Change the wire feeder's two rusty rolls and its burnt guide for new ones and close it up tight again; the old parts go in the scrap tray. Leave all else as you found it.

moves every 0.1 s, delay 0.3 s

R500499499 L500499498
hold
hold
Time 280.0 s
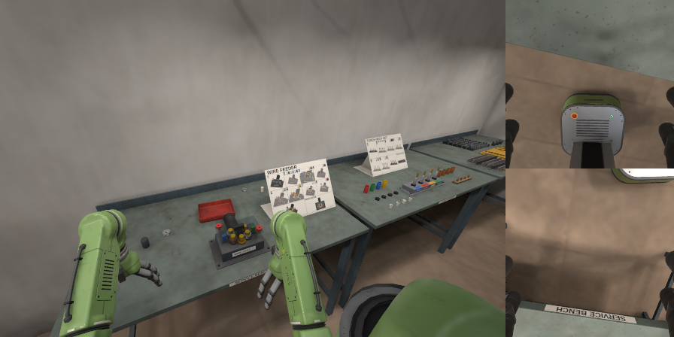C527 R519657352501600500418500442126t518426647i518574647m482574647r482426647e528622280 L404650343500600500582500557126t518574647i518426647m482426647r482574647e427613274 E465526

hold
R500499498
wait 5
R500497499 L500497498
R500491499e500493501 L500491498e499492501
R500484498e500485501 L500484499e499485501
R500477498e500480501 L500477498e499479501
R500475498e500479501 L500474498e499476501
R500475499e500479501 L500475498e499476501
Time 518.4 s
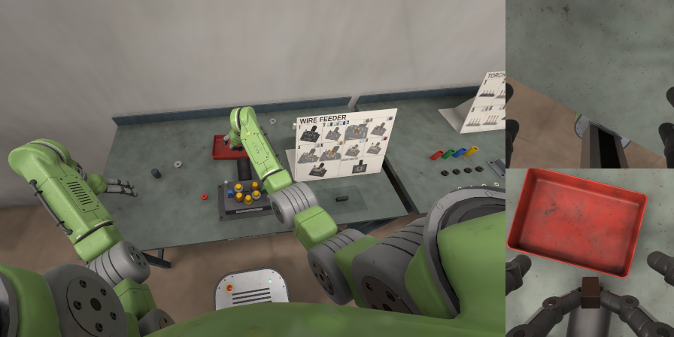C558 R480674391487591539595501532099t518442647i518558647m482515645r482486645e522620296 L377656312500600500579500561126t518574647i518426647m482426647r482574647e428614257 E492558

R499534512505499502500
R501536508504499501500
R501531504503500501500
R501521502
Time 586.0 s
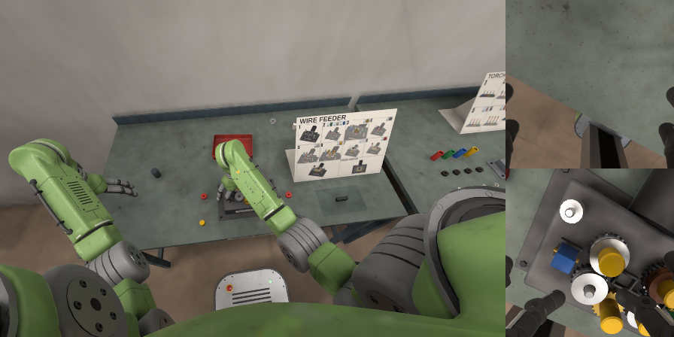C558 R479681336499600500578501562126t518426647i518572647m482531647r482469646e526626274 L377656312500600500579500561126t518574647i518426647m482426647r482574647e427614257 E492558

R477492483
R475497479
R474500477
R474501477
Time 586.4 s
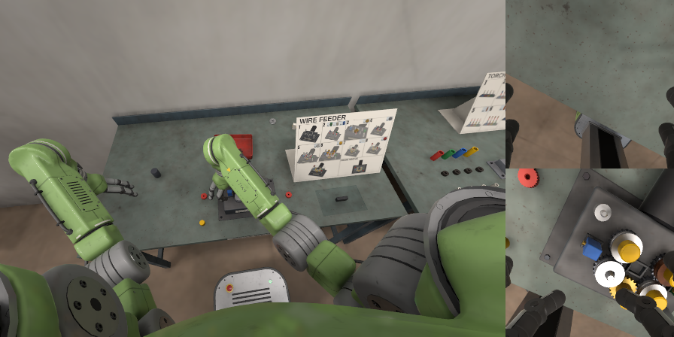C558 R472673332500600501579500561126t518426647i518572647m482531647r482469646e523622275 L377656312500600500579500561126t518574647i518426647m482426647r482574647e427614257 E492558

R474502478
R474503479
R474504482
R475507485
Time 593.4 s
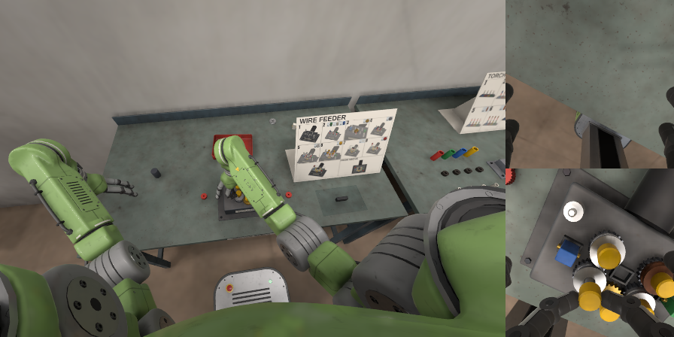C558 R479679336499600500579501561126t518425646i518572647m482516644r482484644e526625275 L377656312500600500579500561126t518574647i518426647m482426647r482574647e427614257 E492558

R501502499
R501503499
R501503499
R501502499
R501502499
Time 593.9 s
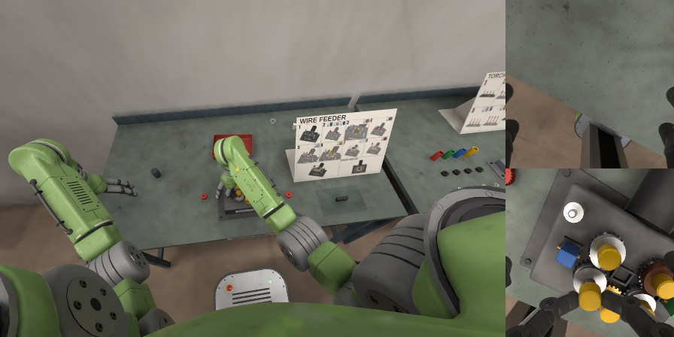C558 R479679336499600500579501561126t518425646i518572647m482516644r482484644e526625275 L377656312500600500579500561126t518574647i518426647m482426647r482574647e427614257 E492558

R501502500
R501502500
R501502499
R501502499
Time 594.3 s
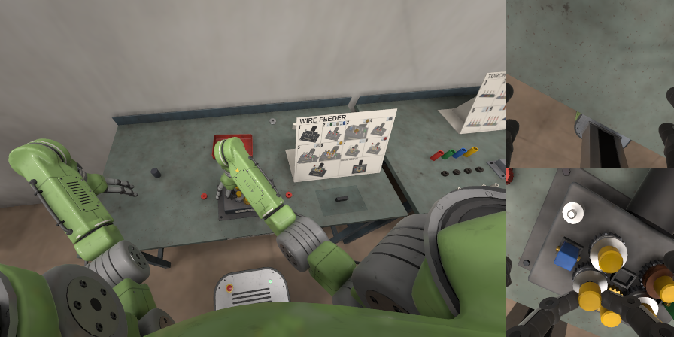C558 R479680336499600500579501561126t518425646i518572647m482516644r482484644e526626275 L377656312500600500579500561126t518574647i518426647m482426647r482574647e428614257 E492558

R501502499
R501502500
R501502500
R501502500
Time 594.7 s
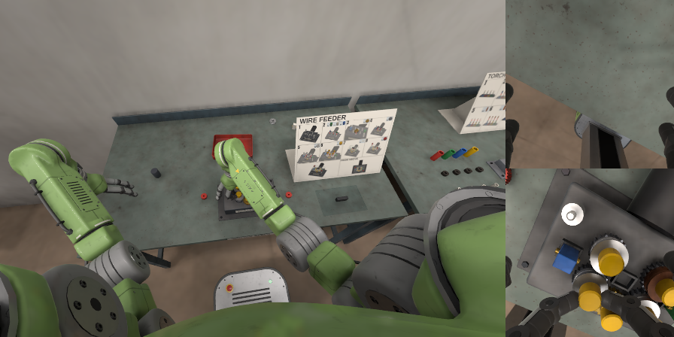C558 R479682336499600500579501562126t518425646i518572647m482516644r482484644e526626275 L377656312500600500579500561126t518574647i518426647m482426647r482574647e428614257 E492558

R501502500
R501502500
hold
R501500500
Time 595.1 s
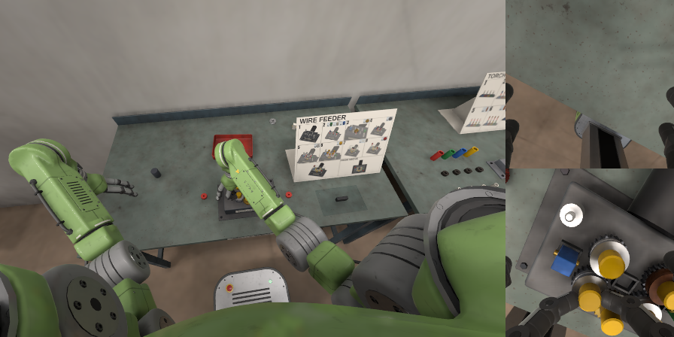C558 R479683336499600500579501561126t518425646i518572647m482516644r482484644e526626275 L377656312500600500579500561126t518574647i518426647m482426647r482574647e428614257 E492558

hold
R501500500
hold
hold
hold
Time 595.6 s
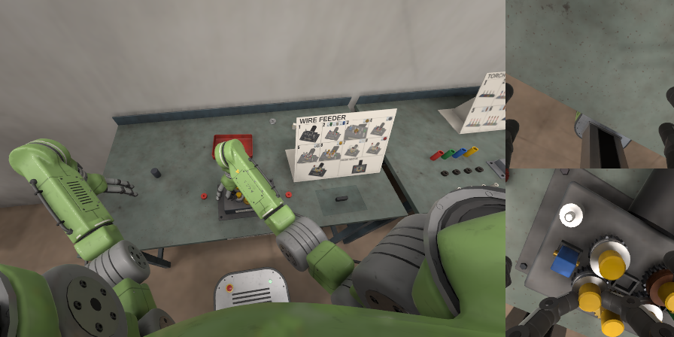C558 R479683337499600500579501561126t518425646i518572647m482516644r482484644e526626275 L377656313500600500579500561126t518574647i518426647m482426647r482574647e427614258 E492558

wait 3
R501501500
hold
R500501500
R500502500
hold
R501503500
hold
hold
R501503499
R501504499
hold
hold
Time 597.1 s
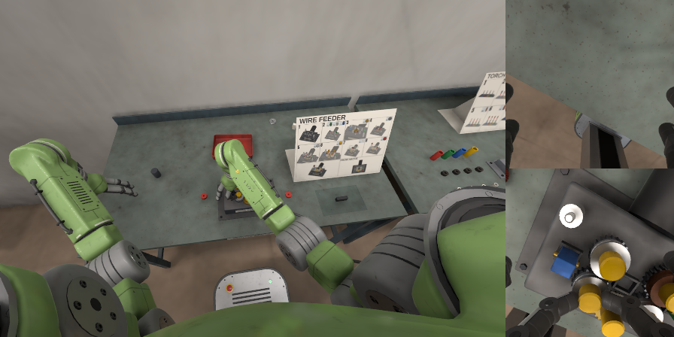C558 R478683337499600500579501561126t518425646i518572647m482516644r482484644e525626276 L377656313500600500579500561126t518574647i518426647m482426647r482574647e427614258 E492558

hold
hold
R501504500
hold
R501504499
R501505499
hold
R501505500
R501506500
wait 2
R501503500
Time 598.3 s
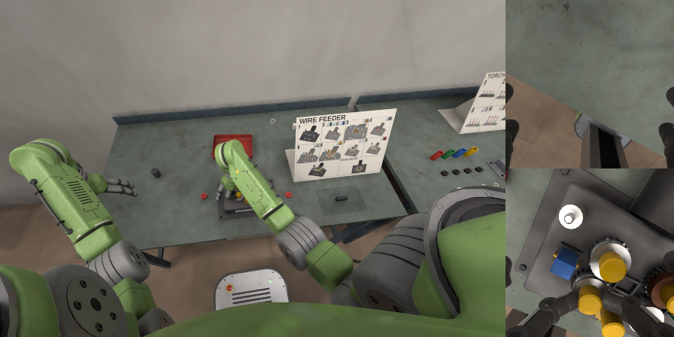C558 R478684337499600500579501561126t518425646i518572647m482516643r482484643e525627276 L377656313500600500579500561126t518574647i518426647m482426647r482574647e427614258 E492558

R501501500
R501500500
R501498499
hold
R501499500
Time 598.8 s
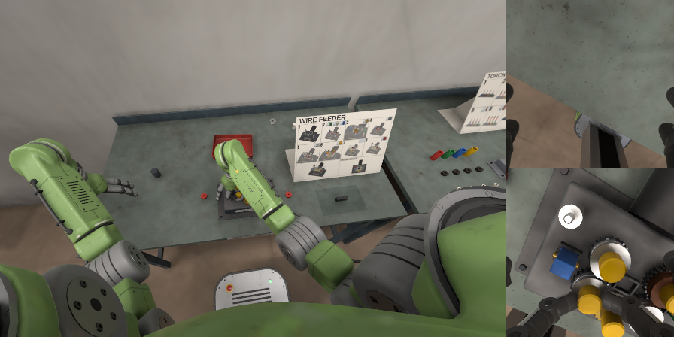C558 R478684337499600500579501561126t518425646i518572647m482515643r482484643e525626276 L377656313500600500579500561126t518574647i518426647m482426647r482574647e427614258 E492558

hold
hold
Rm500503499r500497499
Rm500510499r500489499
Rm500509497r500490498
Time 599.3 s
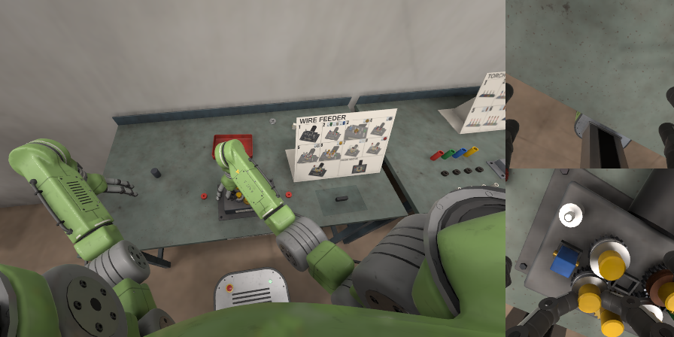C558 R479683337499600500579501561126t518425646i518572647m482515644r482483644e526626275 L377656312500600500579500561126t518574647i518426647m482426647r482574647e427614258 E492558

Rm500512499r500488499
Rm500505502r500497502
Rm500499504r500502504
Rr500505503
Rm500497503r500504502
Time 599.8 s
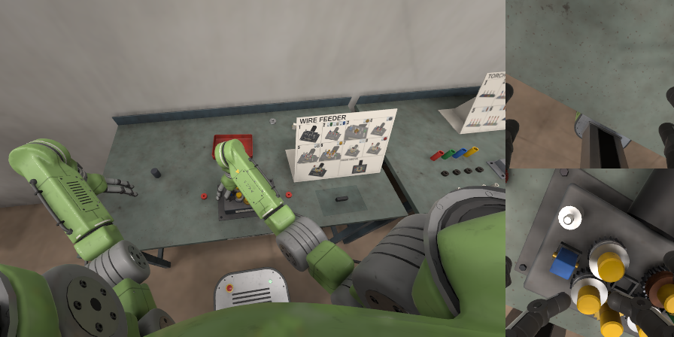C558 R479683337499600500579501561126t518425646i518572647m482525641r482473642e526626275 L377656312500600500579500561126t518574647i518426647m482426647r482574647e428614257 E492558

Rt500501500
hold
hold
hold
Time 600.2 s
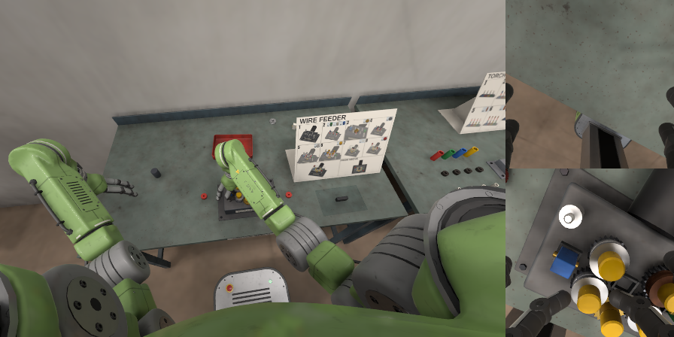C558 R479683337499600500579501561126t518425647i518572647m482525646r482475646e526626275 L377656312500600500579500561126t518574647i518426647m482426647r482574647e427614257 E492558

R501494499t500499500
R501487499
R503481500500501500500
R506480502500503500500
R513486508500508500500
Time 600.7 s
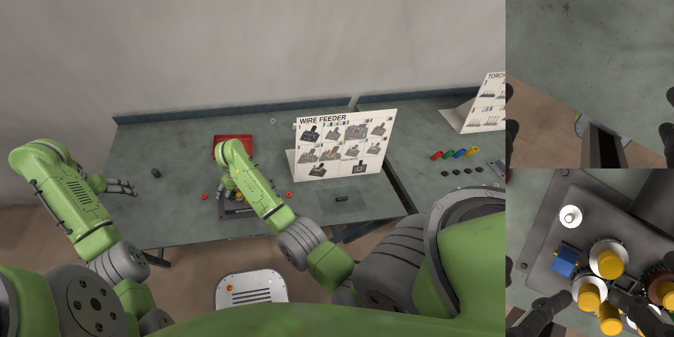C558 R479682337499600500579501561126t518425647i518572647m482524647r482476646e526626275 L377656312500600500579500561126t518574647i518426647m482426647r482574647e428614257 E492558

R520493514500513500500
R523497518499515500500
R523498519499515499500
R523499517500514499500
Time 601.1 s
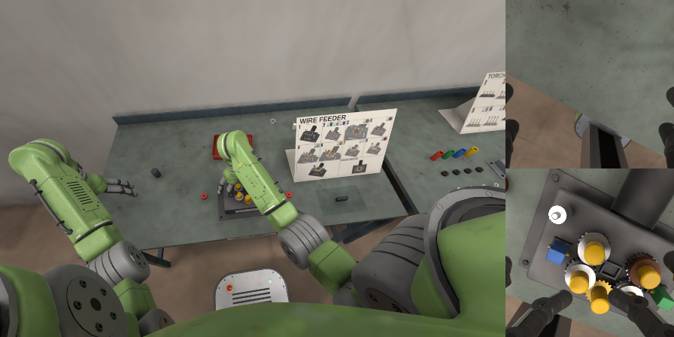C558 R482675339499600501584501555126t518425647i518572647m482524647r482476646e526624276 L377656312500600500579500561126t518574647i518426647m482426647r482574647e428614257 E492558

R522501514501513500500
R517505508501508500500
R511507502
R506505499
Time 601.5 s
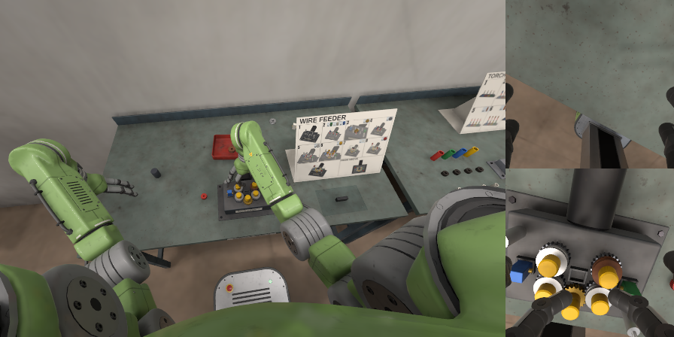C558 R492675347499600500594501535126t518425647i518572647m482524647r482476646e528623280 L377656312500600500579500561126t518574647i518426647m482426647r482574647e427614257 E492558

hold
hold
hold
Rt500510501i500494501
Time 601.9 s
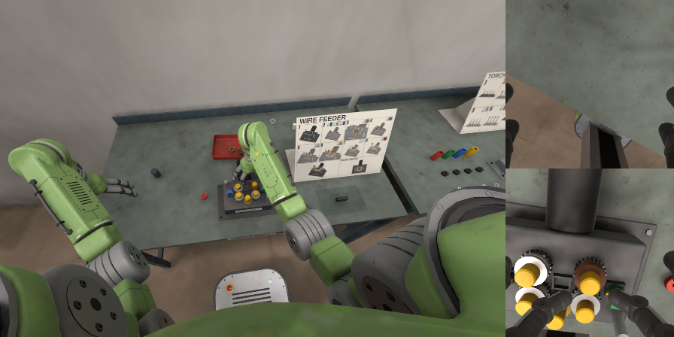C558 R496677349499600501595501531126t518425647i518572647m482524647r482476646e530624280 L377656312500600500579500561126t518574647i518426647m482426647r482574647e427614257 E492558

Rt500524505i500479505
Rt500525504i500478505
Rt500524501i500480503
Rt500518498i500487500
Rt500515496i500491499
Rt500510497i500493499
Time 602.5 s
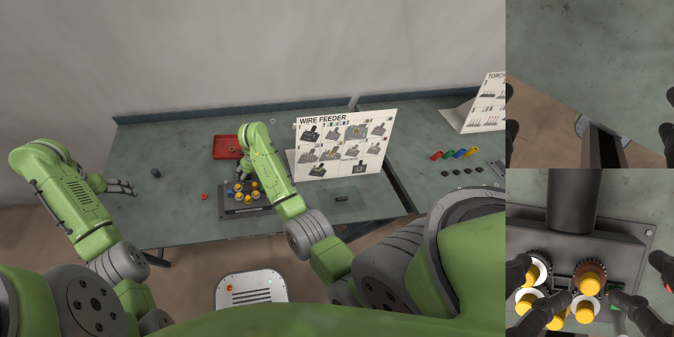C558 R496677349499600501595500531094t518446651i518556651m482524647r482476646e530624280 L377656312500600500579500561126t518574647i518426647m482426647r482574647e427614257 E492558

Rt500505498i500493498
Ri500493498
Ri500494498
Ri500494498
